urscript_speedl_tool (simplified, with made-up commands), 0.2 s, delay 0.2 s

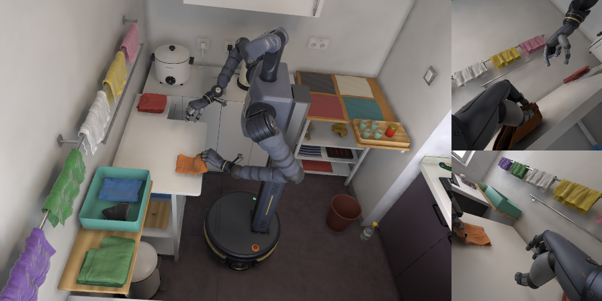R -80 1237 1381, -40 85 -35, -65 -53 -55, 35, tips 15 12 124, 15 81 125, 6 44 74, -10 40 66, -21 39 60. L -8 1315 1185, -74 55 39, 51 84 -21, 0, tips 15 -38 125, 17 -54 126, 6 -45 63, -10 -42 56, -22 -42 51. Base. Camera 1370, 7 73 68, 100 -9 0

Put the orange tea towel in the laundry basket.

right: speedl(in_tool([0.000, 0.000, 0.000, 0.00, 0.00, 0.00]), a=5)
right: rq_move(162)
right: set_thumb([0.000, 0.000, 0.000])
right: set_index([0.000, 0.000, 0.000])
right: set_middle([0.000, 0.000, 0.000])
right: set_ring([0.000, 0.000, 0.000])
right: set_little([0.000, 0.000, 0.000])
left: speedl(in_tool([-0.043, -0.112, 0.009, -0.16, 0.03, -0.05]), a=5)
left: rq_move(255)
left: set_thumb([0.000, 0.000, 0.000])
left: set_index([0.000, 0.000, 0.000])
left: set_middle([0.000, 0.000, 0.000])
left: set_ring([0.000, 0.000, 0.000])
left: set_little([0.000, 0.000, 0.000])
set_base([0.000, 0.000, 0.00])
